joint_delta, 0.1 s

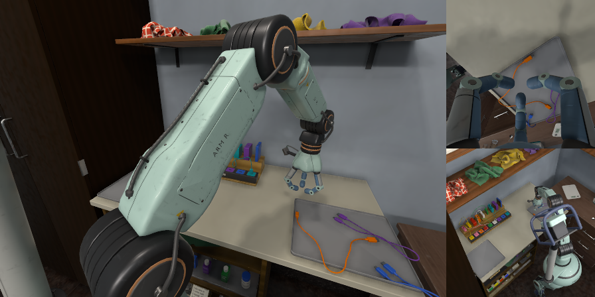R joints 24 34 88 4 55 37, 501 -215 136, -2 3 -100, 46 -89 -4, 24, tips 0 -20 133, 17 10 133, -17 10 133. Torso joints 309. Base. Camera -150 -185 551, 85 35 -40, 38 -93 0

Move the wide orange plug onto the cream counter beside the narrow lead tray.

R549537448493520401499t500500500i500500500m500500500 B500500500
